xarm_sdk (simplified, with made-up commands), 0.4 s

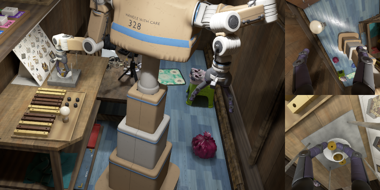R -17 -598 68, 1 -1 -100, -19 -98 0, 21, tips 0 -21 145, 0 17 146. L 400 393 467, 0 0 -100, 0 -100 0, 126, tips 0 75 146, 0 -74 147. Base. Camera 1339 476 1113, -77 -29 -57, -40 91 7
right.set_servo_cartesian([-17.3, -598.0, 67.8, 179.8, -0.5, -11.0])
right.set_gripper_position(144)
right.move_thumb(0.0, -21.2, 145.0)
right.move_index(0.0, 16.7, 145.8)
left.set_servo_cartesian([399.8, 393.0, 467.2, 180.0, 0.1, 0.0])
left.set_gripper_position(850)
left.move_thumb(0.0, 74.6, 146.0)
left.move_index(0.0, -74.0, 146.6)
base.move(0.0, 0.0, 0.0)

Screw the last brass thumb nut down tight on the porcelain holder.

right.set_servo_cartesian([-16.7, -597.7, 67.9, 179.9, 0.1, 37.4])
right.set_gripper_position(131)
right.move_thumb(0.0, -19.5, 144.9)
right.move_index(0.0, 16.1, 145.4)
left.set_servo_cartesian([400.0, 393.2, 467.0, 180.0, 0.2, 0.0])
